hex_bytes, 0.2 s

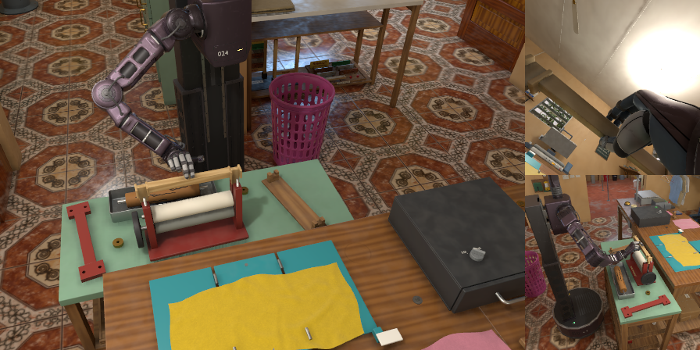R -183 853 945, 33 20 -92, 7 -98 -19, 17, tips 12 24 104, 20 53 106, 4 54 104, -8 36 47, -18 35 43. Base. Camera 1080, 1 66 75, 100 -2 0

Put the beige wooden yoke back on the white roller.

8037C5808800800800F75800800800800800800800800800800800800800800800800800800
